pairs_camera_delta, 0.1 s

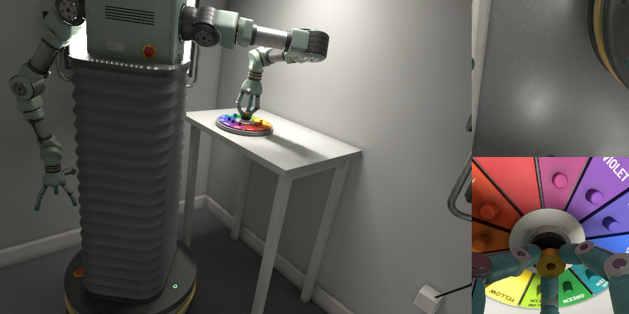R 47 -194 1427, -20 88 43, -72 -43 55, 20, tips 0 -18 145, 15 8 145, -17 9 146. L -795 194 1440, -13 91 39, 99 14 0, 142, tips 0 82 147, 71 -41 147, -71 -41 147. Base. Camera 1288, 13 -91 -38

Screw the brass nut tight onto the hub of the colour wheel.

R: position x=+1 y=+0 z=+1 rotation rx=-1.1 ry=+10.6 rz=+4.4 grip=-15 thumb thumb_x=+0 thumb_y=+11 thumb_z=-5 index index_x=-22 index_y=-6 index_z=-11 middle middle_x=+20 middle_y=-14 middle_z=-13 | L: rotation rx=+0.0 ry=+0.0 rz=+0.1 | base forward=+0 left=+0 turn_left=+0.0
